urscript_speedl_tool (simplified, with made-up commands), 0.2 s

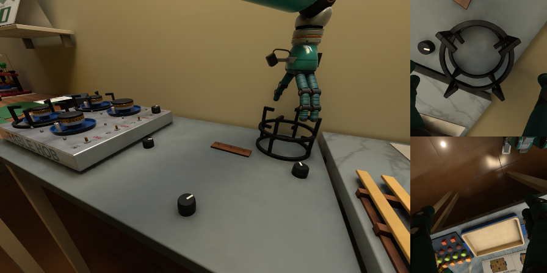R 399 -33 -308, 0 100 1, -71 0 71, 126, tips 0 -75 146, 12 74 147, -12 74 147. L 225 121 424, -1 100 0, 1 0 100, 126, tips 0 92 135, 12 -90 136, -12 -91 136. Base. Head 45 26. Camera 241, 0 44 90, 100 0 0

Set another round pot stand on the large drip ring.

right: speedl(in_tool([0.000, 0.000, 0.000, 0.00, 0.00, 0.00]), a=5)
right: rq_move(0)
right: set_thumb([0.000, 0.000, 0.000])
right: set_index([0.000, 0.000, 0.000])
right: set_middle([0.000, 0.000, 0.000])
left: speedl(in_tool([-0.014, -0.002, 0.081, 0.05, -0.04, 0.00]), a=5)
left: rq_move(0)
left: set_thumb([0.000, 0.000, 0.000])
left: set_index([0.000, -0.005, -0.005])
left: set_middle([0.000, -0.001, -0.002])
set_base([0.000, 0.000, 0.00])
set_head([0.00, 0.00])
